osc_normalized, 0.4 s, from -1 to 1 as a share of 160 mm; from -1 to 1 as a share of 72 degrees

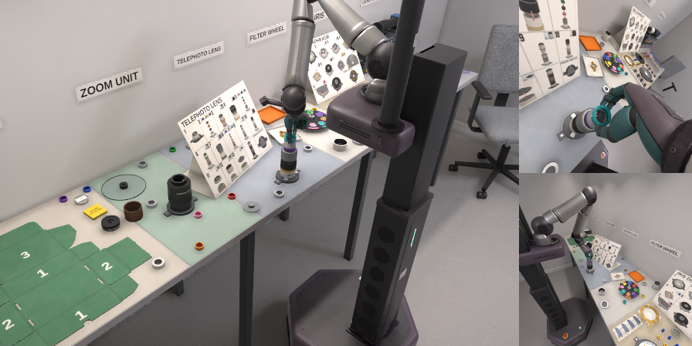R 346 64 179, 0 0 -100, 51 -86 0, 37, tips 15 20 124, 24 72 125, 7 72 125, -10 43 56, -22 42 51. Base. Camera -586 1250 1056, 55 -61 -57, -72 -69 3

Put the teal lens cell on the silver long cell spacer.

[0.002, 0.003, -0.009, 0.000, 0.000, 0.000, 0.54, 0.000, 0.000, 0.000, 0.000, 0.000, 0.000, 0.000, 0.000, 0.000, 0.000, 0.000, 0.000, 0.000, 0.000, 0.000, 0.000, 0.000, 0.000]
